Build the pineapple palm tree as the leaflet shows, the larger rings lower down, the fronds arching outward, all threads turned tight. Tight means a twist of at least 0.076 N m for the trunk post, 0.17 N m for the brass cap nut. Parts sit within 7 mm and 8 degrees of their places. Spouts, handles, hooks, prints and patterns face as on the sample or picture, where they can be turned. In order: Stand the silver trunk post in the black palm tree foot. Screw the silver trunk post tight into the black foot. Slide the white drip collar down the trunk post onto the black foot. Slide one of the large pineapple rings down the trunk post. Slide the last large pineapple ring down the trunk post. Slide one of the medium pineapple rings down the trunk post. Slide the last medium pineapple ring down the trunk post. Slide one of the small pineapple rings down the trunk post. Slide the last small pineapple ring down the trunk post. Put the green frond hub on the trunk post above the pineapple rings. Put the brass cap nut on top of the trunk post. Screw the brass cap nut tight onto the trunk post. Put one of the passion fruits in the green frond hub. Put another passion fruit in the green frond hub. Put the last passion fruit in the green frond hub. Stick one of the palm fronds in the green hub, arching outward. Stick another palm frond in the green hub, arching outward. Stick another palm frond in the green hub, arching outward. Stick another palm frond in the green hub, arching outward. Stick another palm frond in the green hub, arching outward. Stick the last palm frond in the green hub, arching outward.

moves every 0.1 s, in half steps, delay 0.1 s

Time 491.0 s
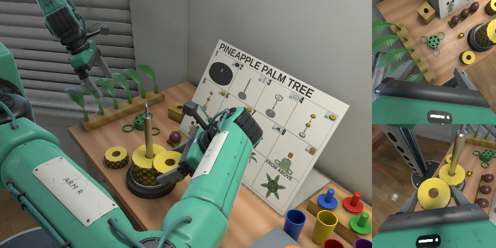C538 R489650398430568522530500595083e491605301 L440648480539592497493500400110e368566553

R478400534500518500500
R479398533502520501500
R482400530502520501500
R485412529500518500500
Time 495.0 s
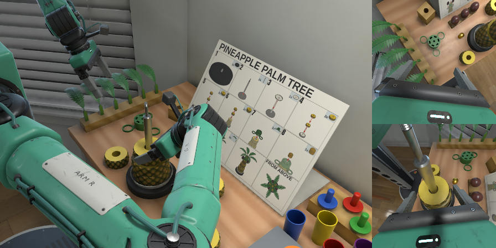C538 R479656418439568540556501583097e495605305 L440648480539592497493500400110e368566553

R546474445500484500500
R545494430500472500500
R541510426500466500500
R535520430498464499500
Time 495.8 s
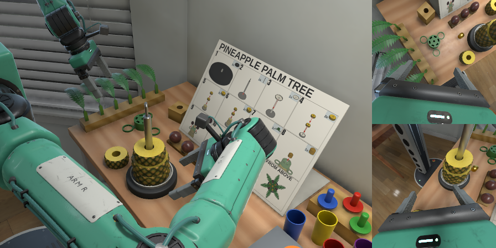C538 R496658391428568513516499599097e492605302 L440648480539592497493500400110e368566553

R526534440498462499500
R527536439498462499500
R528540437498464499500
R527542439498468499500
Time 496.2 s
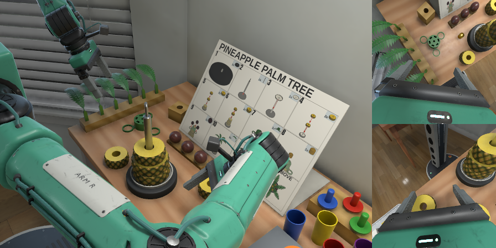C538 R503666378427568492488500599097e495606305 L440648480539592497493500400110e368566553

R522536450498476499500
R516524466500484500500e509498508
R507512483
R501502493498498499500
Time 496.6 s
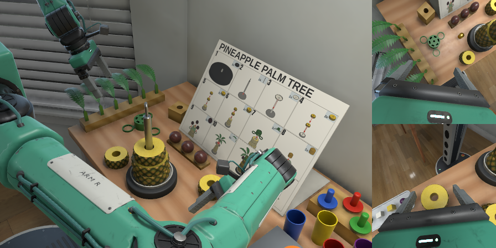C538 R508673368429568480473500596097e496606306 L440648480539592498493500400110e368566553

hold
hold
R497508500
R497520500
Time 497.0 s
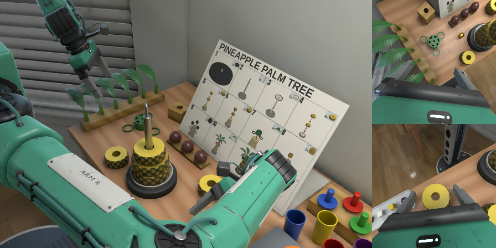C538 R508674368430568479472500596097e496606306 L440648480539592497493500400110e368566553

R499530502
R499532502
R497528500
R497520500
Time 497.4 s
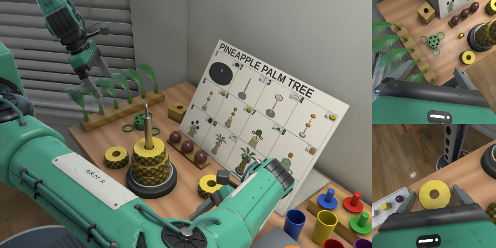C538 R508680368429568479472500596097e497607308 L440648480539592498493500400110e368566553

R497510500
hold
hold
R498498499501500498497
hold
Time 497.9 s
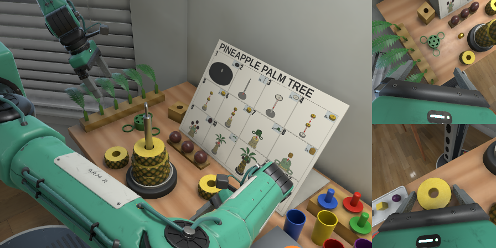C538 R508683368430568479472500596097e498608308 L440648480539592498493500400110e368566553

R497498500500500500497
hold
R497496500500500500497
hold
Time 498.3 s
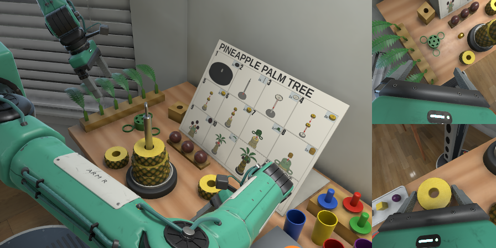C538 R508683368430568480472500596091e498608308 L440648480539592498493500400110e368566553

R497498500500500500497
hold
R499498502498500499497
hold
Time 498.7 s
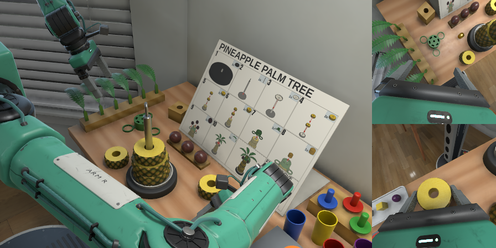C538 R508683368430568480472500596085e498608308 L440648480539592498493500400110e368566553

R497494500
R497480500500500500497
R496458505500502500500
R488434514500510500500
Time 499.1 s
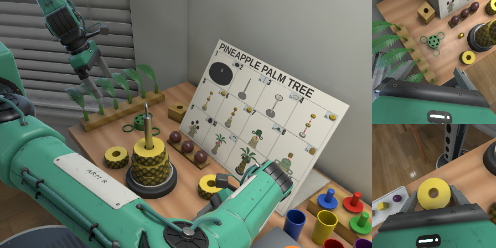C538 R508681368430568479472501596082e497608308 L440648480539592497493500400110e368566553

R482414524500516500500
R479404533500520500500
R476402537500524500500
R473404543500528500500
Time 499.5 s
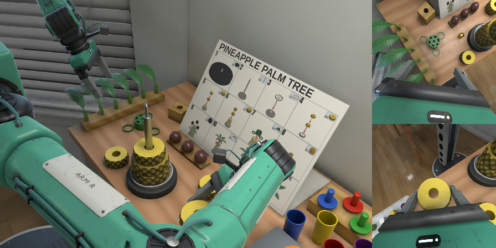C538 R505665372428569487483501598082e494605304 L440648480539592498493500400110e368566553

R470406546502532501500
R469410550502532501500
R467412553502534501500
R464414559500534500500
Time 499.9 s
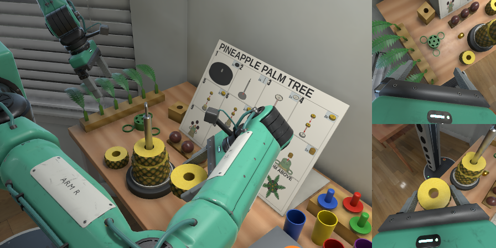C538 R500645382427569504505500600082e491604300 L440648480539592498493500400110e368566553

R463418561500534500500
R462422565502534501500
R459426568502534501500
R455434572502530501500
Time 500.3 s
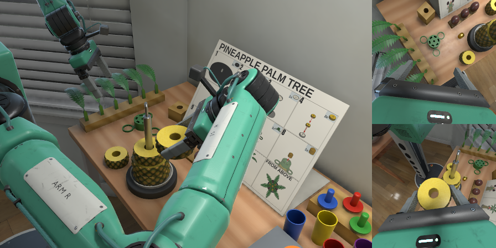C538 R492627395431569522531500595082e490603300 L440648480539592498493500400110e368566553

R454442577502528501500
R455458575500524500500e524484527 Le500504500
R456474571500520500500
R463488558502514501500
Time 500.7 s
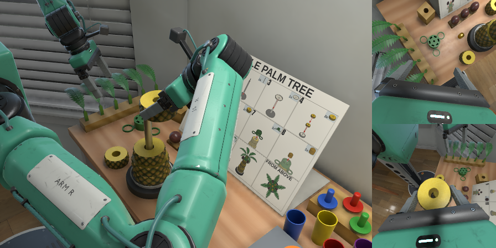C538 R483616411437569536550501587082e494601304 L440648480539592498493500400110e368566553

R473500540502508501500
R489502519
hold
hold
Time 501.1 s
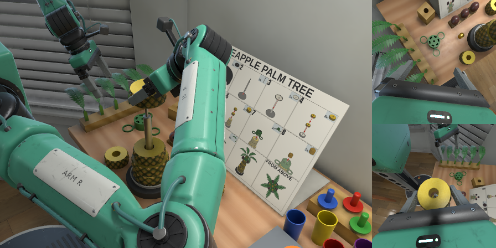C538 R477615420439568540556501583082e497599308 L440648480539592497493500400110e368566553

R496498502
R496500502
R490512502
R485528502
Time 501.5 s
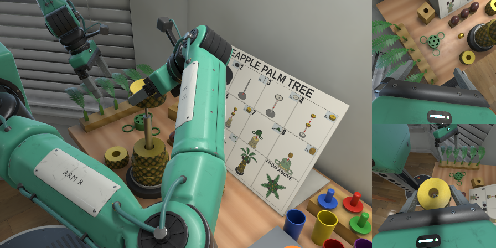C538 R477615420439568540556501583082e497599308 L440648480539592498493500400110e368566553

R487546502
R493556502
R497556500
R498552499
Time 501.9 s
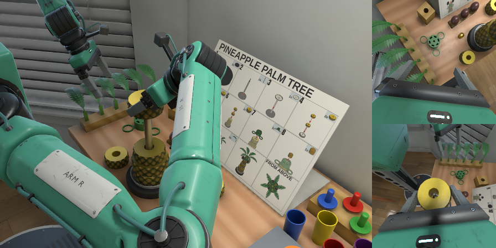C538 R475625421439568540556501583082e496601307 L440648480539592497493500400110e368566553

R497566500
R497582500
R498580499
R498568499
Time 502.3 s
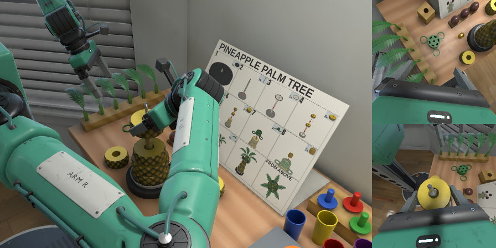C538 R475640421439568541556500583082e496603306 L440648480539592497493500400110e368566553

R497548500
R497528500
R498512499
hold
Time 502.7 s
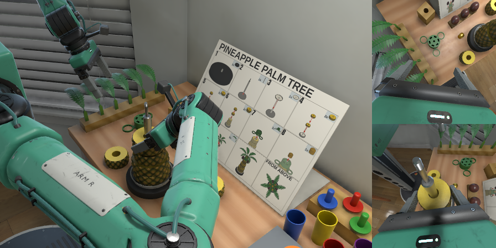C538 R475651421439568541556500583082e496605306 L440648480539592497493500400110e368566553

R497500500
R497498500
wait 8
R497498500500500500515
hold
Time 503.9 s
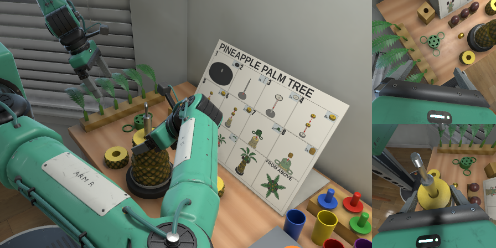C538 R475652420439568541556500583082e496605306 L440648480539592497493500400110e368566553

hold
hold
hold
R504490495
R516478488
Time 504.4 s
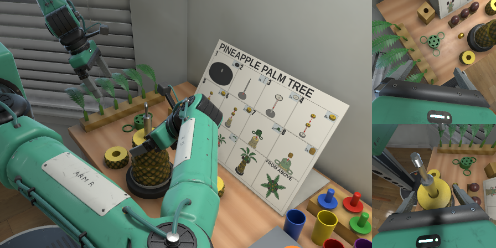C538 R475652420439568541556500583097e496605306 L440648480539592498493500400110e368566553

R528466480
R537460474500500497500
R546476474498500496500
R557506478495500493497
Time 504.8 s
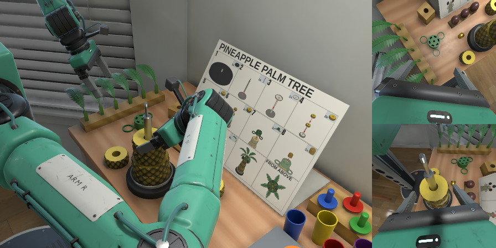C538 R481646416439568541556500583097e493604303 L440648480539592497493500400110e368566553

R567536484491500489500
R576556487489500485497
R580568488488500484500
R577572488489500482497
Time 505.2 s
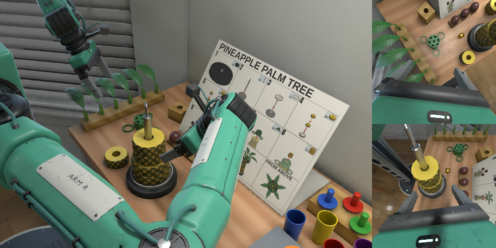C538 R496652412445575537556500583091e495605305 L440648480539592498493500400110e368566553

R566568491490500484500
R553562494492500488497
R538552496494500489500
R527542497497502492500
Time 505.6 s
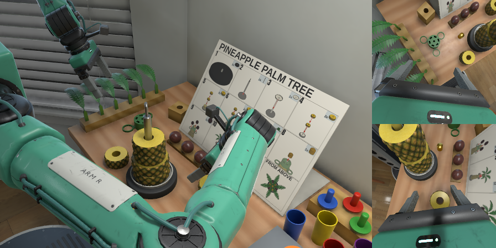C538 R512668410453582531555501583085e499606310 L440648480539592498493500400110e368566553

R515524498
R504508498498500499500
hold
hold
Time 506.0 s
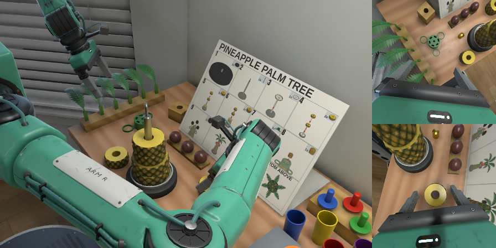C538 R516674410455584530556500583085e500607311 L440648480539592498493500400110e368566553

hold
R497498500
R497508500e505496504
R496520502e506496508
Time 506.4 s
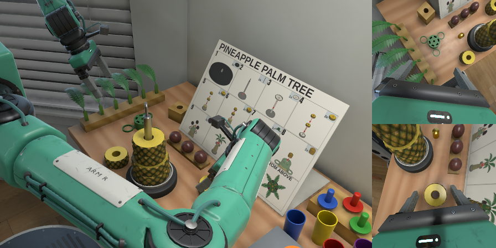C538 R516674410456585529556500583085e500607311 L440648480539592498493500400110e368566553

R497528503
R497534500
R498530499
R497520500
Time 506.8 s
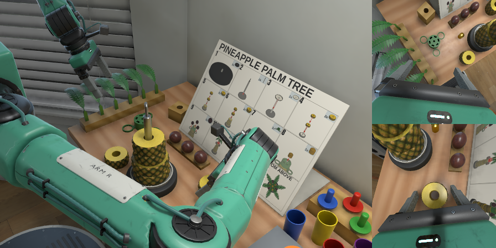C538 R516681410455585529556501583085e501607313 L440648480539592497493500400110e368566553

R497510500
hold
hold
R497496500500500497497
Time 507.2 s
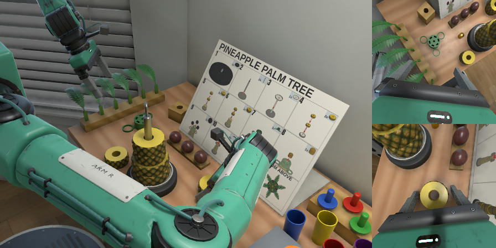C538 R516683410455585529556500583085e501608313 L440648480539592497493500400110e368566553

hold
R497496500500500500497
hold
R497498500500500500497
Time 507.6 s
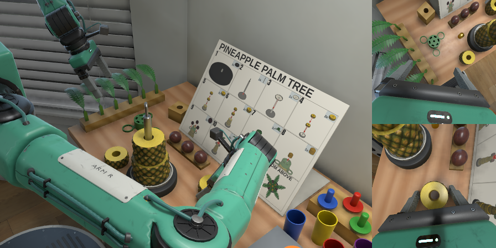C538 R516683410456585529556500583079e501608313 L440648480539592498493500400110e368566553

hold
R497498500500500500497
hold
R499498502500500500497
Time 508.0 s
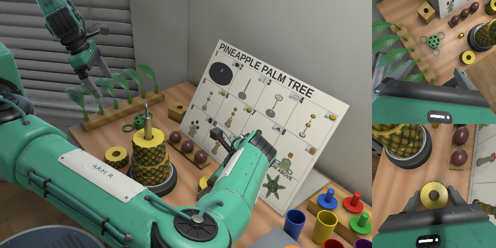C538 R515683410456585529556500583073e501608313 L440648480539592498493500400110e368566553

hold
R498498499500500500497
hold
R497494500
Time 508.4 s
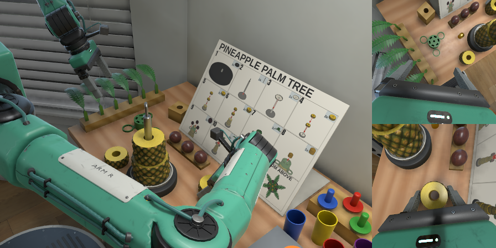C538 R516683410456585529556500583070e501608313 L440648480539592497493500400110e368566553

R497478500
R494456500
R487428502
R479406506500500500497
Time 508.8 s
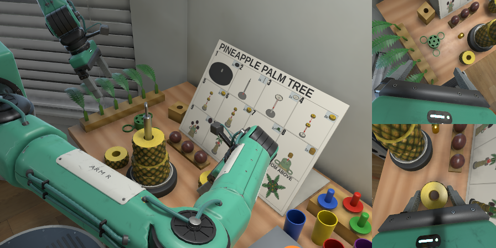C538 R515677410456585529556500583069e501607312 L440648480539592497493500400110e368566553

R473396506
R471394506
R467394508
R461396508
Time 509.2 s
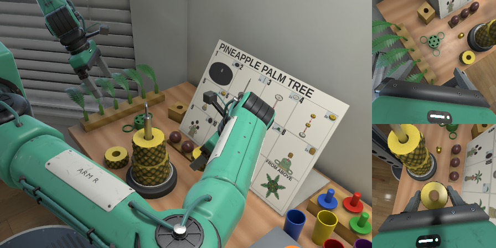C538 R510655411456585529556500583069e498604309 L440648480539592497493500400110e368566553

R457400510
R453402512
R447404515e505478510
R441408515
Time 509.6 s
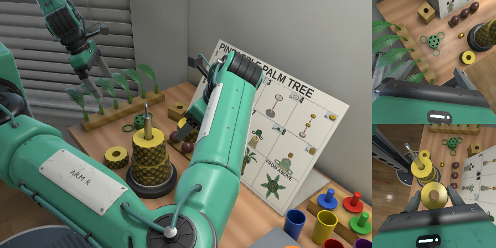C538 R501634414456585529556500583069e498602309 L440648480539592497493500400110e368566553

R433414519
R428426522
R428450522
R431474522
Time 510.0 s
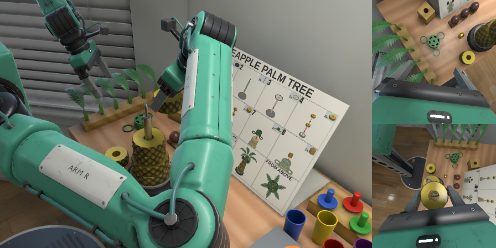C538 R487617418456585529556500583069e500597312 L440648480539592497493500400110e368566553

R440490520
R456496514
R475498507
R490498502
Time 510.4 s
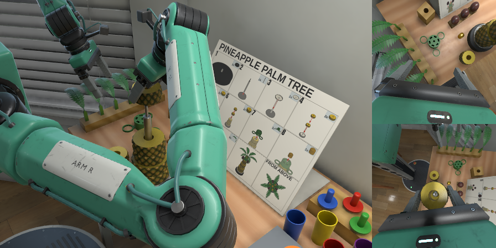C538 R476615421456585529556501583069e503595316 L440648480539592497493500400110e368566553

hold
hold
R497516497
R495538496
R495552496
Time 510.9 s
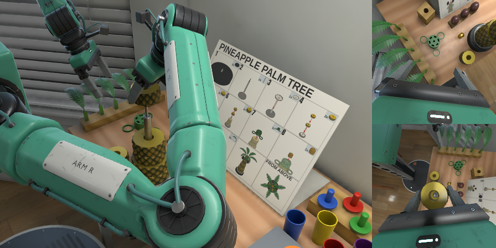C538 R475617421456585529556500583069e503596315 L440648480539592497493500400110e368566553

R498556499
R497556500
R497558500
R497562500
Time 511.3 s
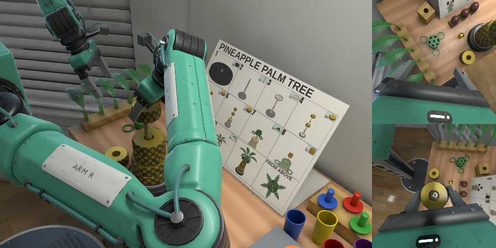C538 R475629421456585529556501583069e501599313 L440648480539592498493500400110e368566553

R498564499e495508496
R498550499e497502497
R497530500
R497512500
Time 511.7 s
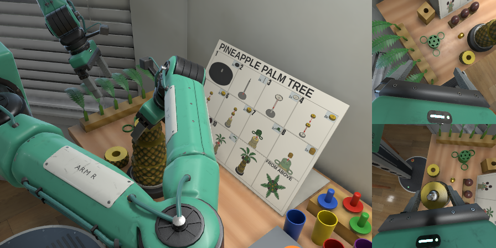C538 R475643420456585529556501583069e500601311 L440648480539592497493500400110e368566553

hold
R498498499
hold
R497498500
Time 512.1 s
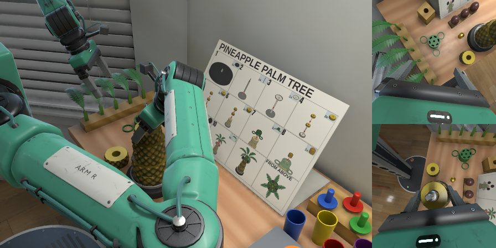C538 R475645420456585529556500583069e500602311 L440648480539592498493500400110e368566553

R497498500500500500514
hold
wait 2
R500496500 L497500497
R507482495 L503502481
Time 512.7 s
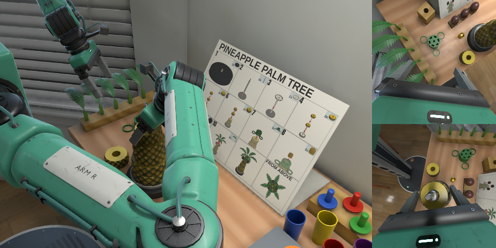C538 R475645420456585529556500583083e500602311 L440648480539592497493500400110e368566553

R513464488 L510508461500500497500
R524450479 L520520438500500494500
R531446468 L525534420498500493497
R539460449 L527544412499500492500
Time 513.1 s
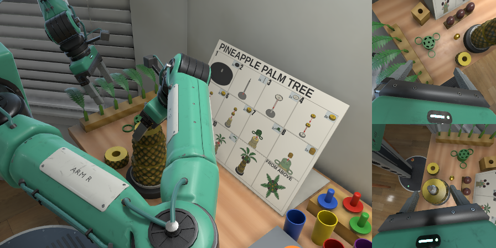C538 R479638418456585529556500583083e498601309 L442651472541591497493500400110e378567550

R544478429 L527550412499500489497
R547494413 L525554413499500489500
R546508408 L523556416499500489497
R544516408 L522552426498500490500
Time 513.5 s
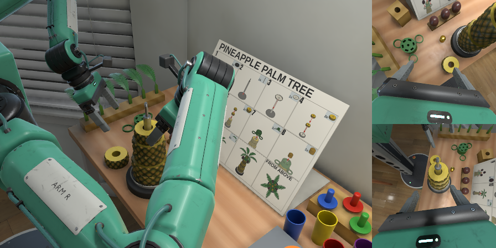C538 R489633404456585530556500583083e489603299 L449662452547588497493501400104e402576537

R544522408 L519546439498500493497
R542528409e446514461 L511536454
R541534411e450514466 L508524467500500497497
R540538415e456510475 L502512483
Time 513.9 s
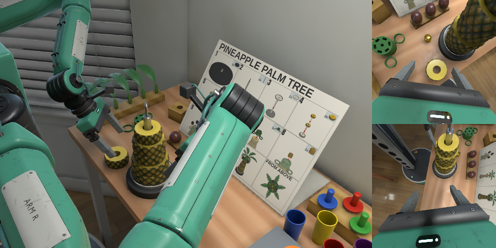C538 R499638383456585530556500583083e476605288 L453672438552586497493500400098e416587525

R536538423 L500502494500500497497
R526530440
R516522461498500499500 L496500502500502500497
R509510481
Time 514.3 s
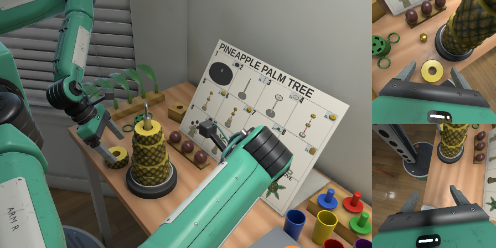C538 R507646366456585529556500583083e467607283 L454674436553585497493501400092e419589523

L499498502500500500497
hold
L497498500
L497500500
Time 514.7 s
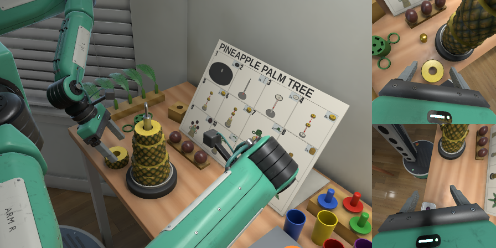C538 R509647364456585529556500583083e466607282 L454674436553585497493501400086e419589523

L497510500
L497520500
L497528500500500500497
L497534500
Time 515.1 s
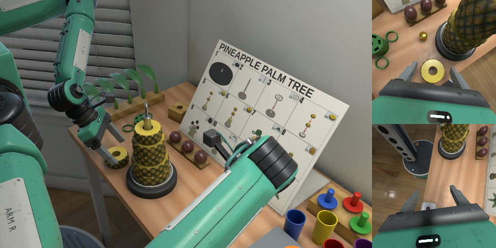C538 R509647364456585529556500583083e466607282 L454677436553585497493501400086e419591523

L498530499
L497522500
L497510500
hold
